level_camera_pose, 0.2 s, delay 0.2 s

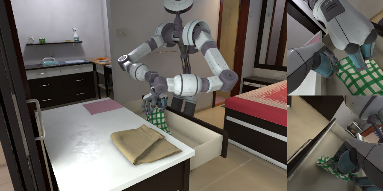R 109 540 1366, -8 100 -5, 52 0 -86, 2, tips 22 49 151, 28 71 154, 7 71 154. L 20 542 1307, -10 99 -8, 63 0 -78, 0, tips 23 -51 152, 33 -69 154, 6 -69 153. Base. Camera 1394, -1 30 95, 100 3 0
R527635591492600495552500414002t500500500i500500500m500500500 L505636577490599492563500422000t500500500i500500500m500500500 B500500500

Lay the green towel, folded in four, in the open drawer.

R526634594492599495552500414000t504529487i501478491m500490496 L504634579t502471486i496520491m501509495
